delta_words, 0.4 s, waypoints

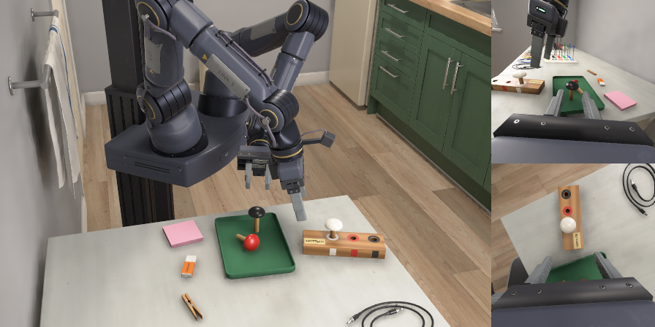R 122 656 996, 26 97 -2, -8 0 -100, 82. L 32 689 1132, -6 17 -98, -100 -1 6, 35. Camera 773, 0 49 87, 100 0 0

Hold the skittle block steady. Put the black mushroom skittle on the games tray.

R left 1 up 4 tipaway 0 L up 4 away 3 tipaway 0
